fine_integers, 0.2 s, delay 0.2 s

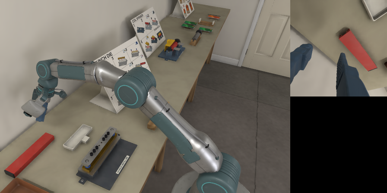R 792 5 119, 25 22 -95, -57 82 4, 58. Base. Camera 117 530 820, 28 -75 -60, -92 -39 6
79249,535,11934,-8344,27056,1948,5815,0,0,0

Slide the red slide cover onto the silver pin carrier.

76511,1673,9085,-16062,23509,2981,5923,2,10,0
